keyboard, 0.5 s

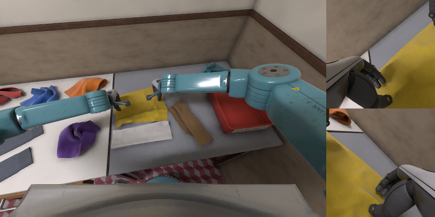R -30 528 422, -5 100 2, -31 -4 95, 31, tips 15 24 124, 21 70 125, 4 70 125. L -225 527 356, 3 100 5, 29 4 -96, 27, tips 15 -26 124, 21 -68 125, 4 -68 125. Base. Head 0 57. Camera 554, 0 84 54, 100 0 0

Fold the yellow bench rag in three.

R> d1 f6 z14 thumb 1 -7 0 index 0 5 0 middle 0 5 0 L> a1 f6 z17 thumb 0 7 0 index 0 -7 0 middle 0 -7 0
